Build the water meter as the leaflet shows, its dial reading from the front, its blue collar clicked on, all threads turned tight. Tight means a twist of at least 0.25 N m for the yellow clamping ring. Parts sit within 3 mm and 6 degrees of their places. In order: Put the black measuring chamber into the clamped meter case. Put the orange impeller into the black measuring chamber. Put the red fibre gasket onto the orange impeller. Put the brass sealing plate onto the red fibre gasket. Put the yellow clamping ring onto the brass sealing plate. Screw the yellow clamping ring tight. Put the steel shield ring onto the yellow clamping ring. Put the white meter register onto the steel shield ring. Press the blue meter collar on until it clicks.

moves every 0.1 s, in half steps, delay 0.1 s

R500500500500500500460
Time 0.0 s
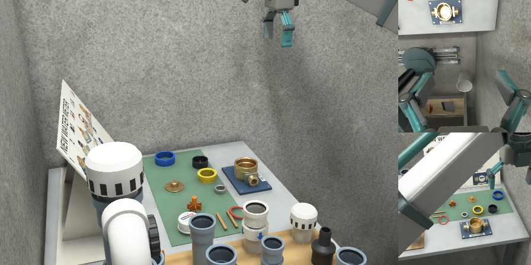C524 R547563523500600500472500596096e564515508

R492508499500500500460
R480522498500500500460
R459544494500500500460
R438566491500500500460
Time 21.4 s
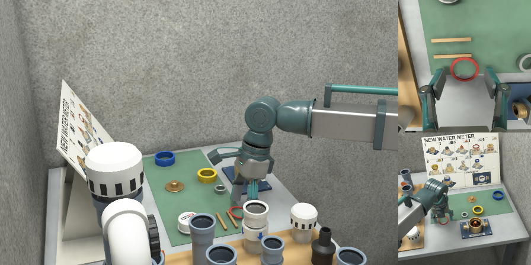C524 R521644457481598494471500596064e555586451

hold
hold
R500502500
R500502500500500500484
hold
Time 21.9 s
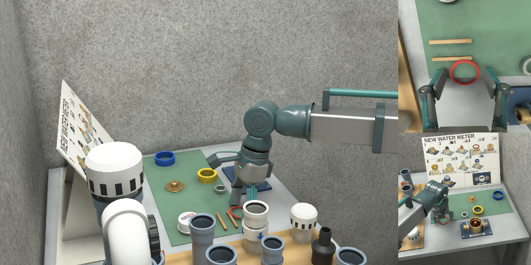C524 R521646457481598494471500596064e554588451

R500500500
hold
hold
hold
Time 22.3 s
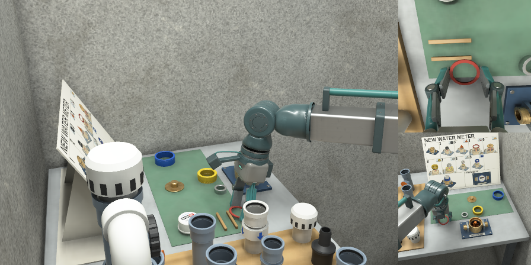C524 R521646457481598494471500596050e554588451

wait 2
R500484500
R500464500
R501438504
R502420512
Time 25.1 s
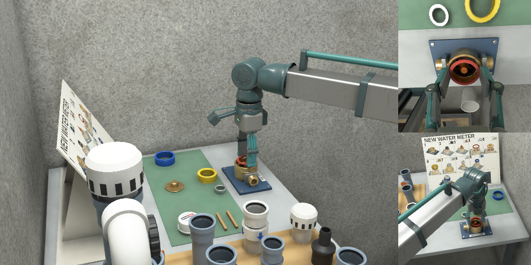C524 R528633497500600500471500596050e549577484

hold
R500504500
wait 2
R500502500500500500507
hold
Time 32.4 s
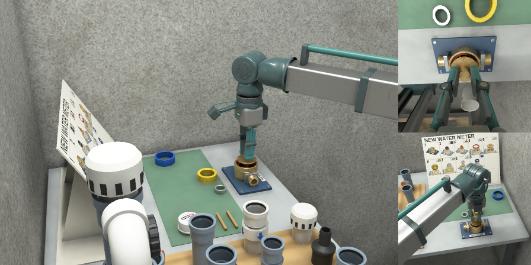C524 R528629497500600500471500596019e549573484

R499504498
R497508500
R497512500
R497514500
R500514500
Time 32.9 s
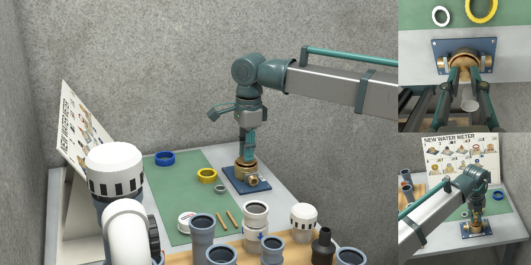C524 R527630497500600500471500596019e549574484

R500514500
R500514500
R500512500
R500508500
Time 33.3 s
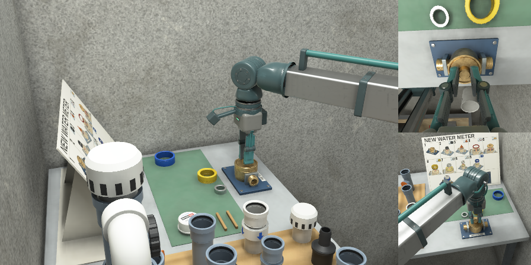C524 R527633497500600500471500596019e548576484

hold
hold
hold
R500500500500500500510
R500500500500500500505
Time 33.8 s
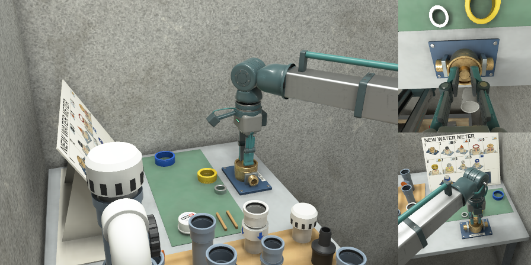C524 R527633497500600500471500596019e548577484

hold
hold
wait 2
R500484500
R494468499
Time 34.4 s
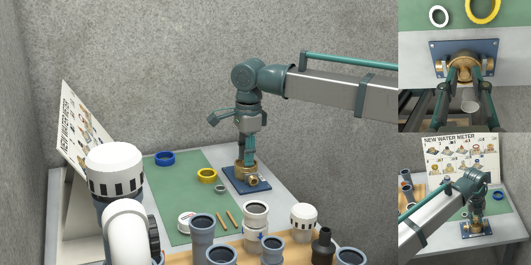C524 R527633497500600500471500596024e548576484

R476460499
R450466499500500500540
R418484500500500500540
R393500502500500500540
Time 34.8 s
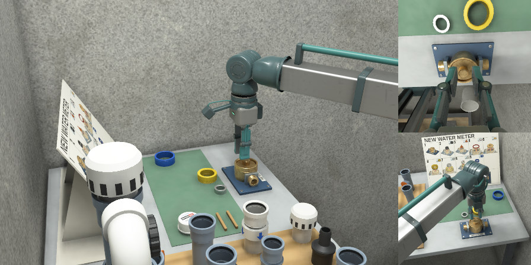C524 R521627497500600500471500596029e542572484

R385518501500500500537
R392530500
R423538500
R454540501
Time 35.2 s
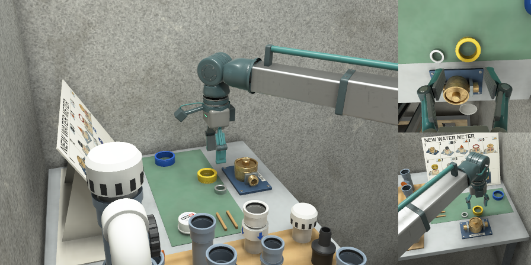C524 R504631497500600500471500596066e526575485

R480532501
hold
hold
hold
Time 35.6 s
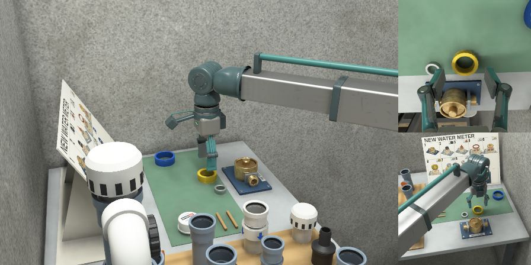C524 R501635497500600500471500596066e523578485

hold
R500512500
R500522500
R500532500
R500534500
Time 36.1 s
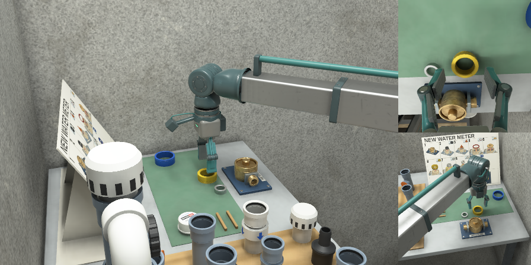C524 R501638497500600500471500596066e523580485

R500532500
R500528500
R500524500
R500522500
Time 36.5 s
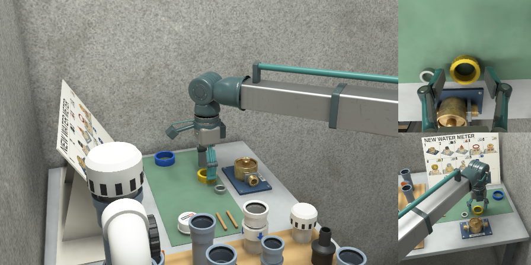C524 R501642497500600500471500596066e523585485

R500516500
hold
hold
R500500500498500501481
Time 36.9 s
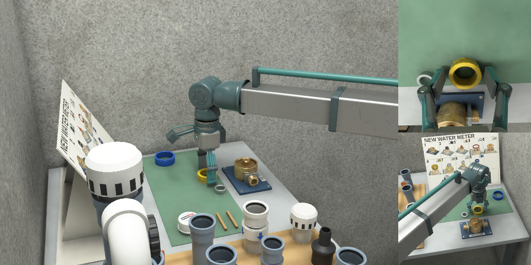C524 R501644497500600500471500596066e523586485

hold
hold
hold
hold
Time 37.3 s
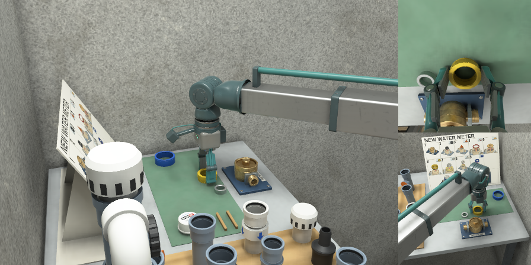C524 R501644497499600500471500596051e524586486

hold
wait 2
R500482500
R500460500
R503430500
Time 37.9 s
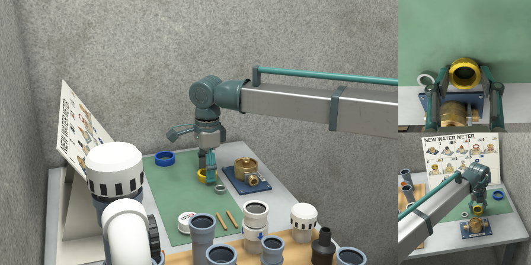C524 R501642497499600500471500596051e524584486

R506412501500498500500
R516412500500492500500
R526426500502480499500
R533448499502446499500
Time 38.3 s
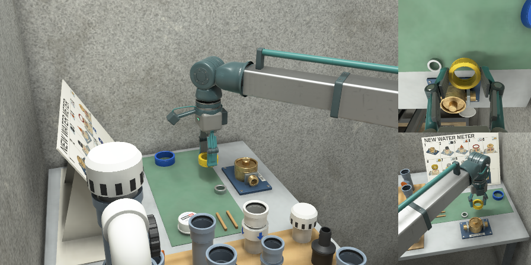C524 R503629497499600500467500595051e526573485

R536466499500412500500
R538480500500386500500
R543488499500376500500
R548494499500372500500
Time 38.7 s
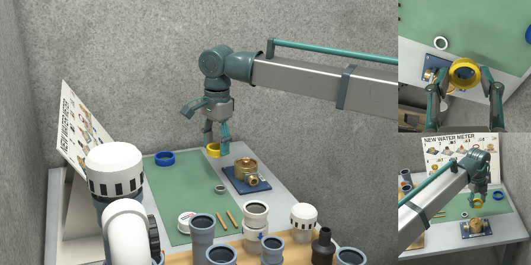C524 R509624497499600500424500564051e531569485

R553498498500370500500
R556500499500368500500
R556500499500368500500
R556500499500368500500
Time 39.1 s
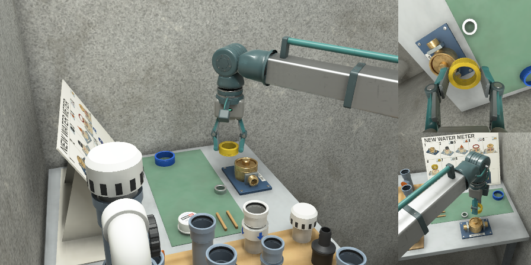C524 R518624497500600499400500498051e540569485

R554502500502372499500
R547504501502388499500
R537508501500410500500
R523516500500442500500
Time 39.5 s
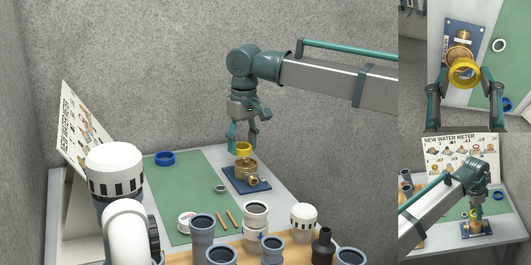C524 R526625497500600500421500438051e547569484

R514524499
hold
R504512499
hold
